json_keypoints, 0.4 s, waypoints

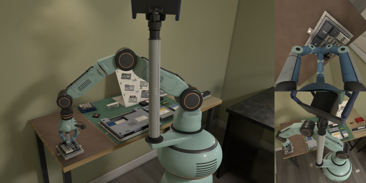R 112 595 885, 1 0 -100, -39 92 -1, 0, tips 0 -5 133, 5 4 132, -5 4 132. Base. Camera -958 622 1617, 86 -32 -39, -33 -94 3
{"arm": {"points": [111.7, 595.7, 1005.4, 116.4, 586.2, 885.4, 108.6, 604.6, 885.3], "thumb": [0.0, -5.0, 132.5], "index": [5.4, 3.9, 132.5], "middle": [-5.4, 3.8, 132.2]}, "base": [0.0, 0.0, 0.000]}

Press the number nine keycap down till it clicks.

{"arm": {"points": [111.5, 595.8, 1001.8, 119.3, 580.4, 881.9, 105.5, 610.6, 881.8], "thumb": [0.0, 11.4, 118.7], "index": [-15.3, -8.4, 111.8], "middle": [14.6, -8.1, 113.2]}}
